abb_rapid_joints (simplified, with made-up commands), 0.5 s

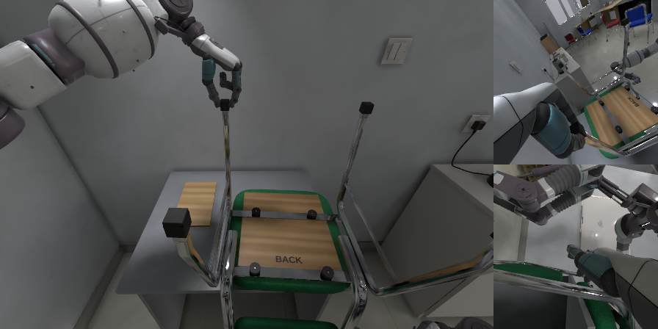R joints 10 22 23 98 111 -100 -153, 441 -319 696, 62 69 -37, -61 72 33, 0, tips 83 118 98, 33 101 130, 7 105 137. L joints 125 30 -77 69 118 -83 -49, 827 64 1198, 0 -1 -100, 2 100 -1, 8, tips 23 -38 153, 24 -77 154, 9 -56 78. Torso joints 427. Base. Head 0 35. Camera 228 0 1397, 81 0 -58, 0 -100 0
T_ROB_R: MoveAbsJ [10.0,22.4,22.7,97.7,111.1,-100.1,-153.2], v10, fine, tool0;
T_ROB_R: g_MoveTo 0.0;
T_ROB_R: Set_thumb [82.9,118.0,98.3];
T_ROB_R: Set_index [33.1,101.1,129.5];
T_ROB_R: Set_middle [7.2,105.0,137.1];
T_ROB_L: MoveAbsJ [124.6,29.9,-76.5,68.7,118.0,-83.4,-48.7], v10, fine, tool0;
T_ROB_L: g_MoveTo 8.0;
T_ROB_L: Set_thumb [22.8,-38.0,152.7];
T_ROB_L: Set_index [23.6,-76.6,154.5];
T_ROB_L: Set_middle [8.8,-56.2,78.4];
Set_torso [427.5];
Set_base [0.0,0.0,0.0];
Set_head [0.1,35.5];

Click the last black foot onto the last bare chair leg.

T_ROB_R: Set_thumb [83.7,118.0,98.6];
T_ROB_R: Set_index [33.5,101.2,129.9];
T_ROB_R: Set_middle [7.2,105.2,137.1];
T_ROB_L: MoveAbsJ [124.3,30.0,-76.5,68.9,117.8,-83.2,-48.7], v10, fine, tool0;
T_ROB_L: g_MoveTo 0.0;
T_ROB_L: Set_thumb [25.6,-76.0,137.6];
T_ROB_L: Set_index [30.6,-39.5,137.5];
T_ROB_L: Set_middle [8.8,-56.2,78.3];
Set_base [0.1,0.0,0.0];
